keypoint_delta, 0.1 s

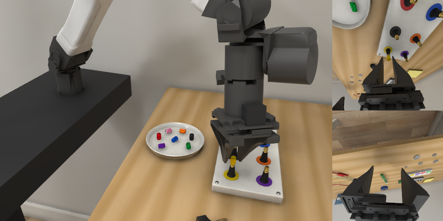R -196 317 3, 42 91 0, 41 -19 89, 75. L 114 331 411, 3 97 -26, 99 0 14, 24. Camera 392, 0 50 86, 100 1 0

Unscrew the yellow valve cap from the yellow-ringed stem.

R500500500 L516501499473500484475500521
